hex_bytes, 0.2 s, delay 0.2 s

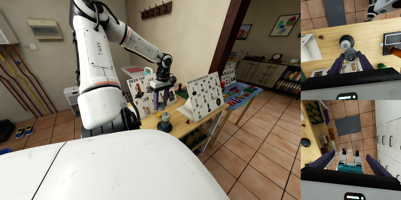R 283 150 20, 0 100 0, 23 0 -97, 128. L 62 352 492, -1 100 1, -83 0 -55, 56. Base. Head 77 32. Camera 523, 0 53 84, 100 0 0

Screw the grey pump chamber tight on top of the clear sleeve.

80080080080080080000082C7DF8798057FA77AA48800800800800800
